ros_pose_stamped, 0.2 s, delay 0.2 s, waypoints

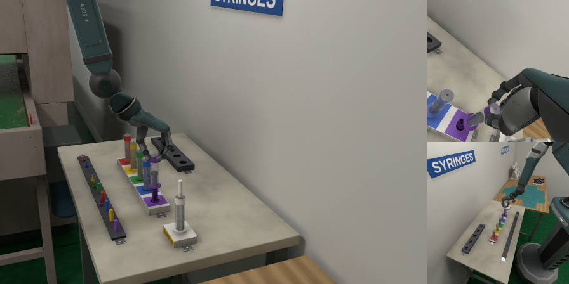R 481 -227 154, 1 -5 -100, 89 -46 3, 12, tips 15 29 124, 25 58 125, 2 54 124. Base. Camera -145 -1120 597, 64 69 -34, 74 -67 3
pose: {position: {x: 0.4812, y: -0.2273, z: 0.1538}, orientation: {x: 0.854, y: 0.519, z: -0.007, w: 0.023}}
gripper: {position: 0.0116}
thumb: {thumb_x: 0.0146, thumb_y: 0.0292, thumb_z: 0.1235}
index: {index_x: 0.0251, index_y: 0.0577, index_z: 0.1252}
middle: {middle_x: 0.0022, middle_y: 0.0540, middle_z: 0.1236}
base: {forward: 0.0000, left: 0.0000, turn_left: 0.000}

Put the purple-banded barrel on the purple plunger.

pose: {position: {x: 0.4822, y: -0.2278, z: 0.1184}, orientation: {x: 0.854, y: 0.520, z: -0.006, w: 0.024}}
gripper: {position: 0.0000}
thumb: {thumb_x: 0.0189, thumb_y: 0.0624, thumb_z: 0.1094}
index: {index_x: 0.0197, index_y: 0.0389, index_z: 0.1164}
middle: {middle_x: 0.0050, middle_y: 0.0412, middle_z: 0.1162}
base: {forward: 0.0000, left: 0.0000, turn_left: 0.001}
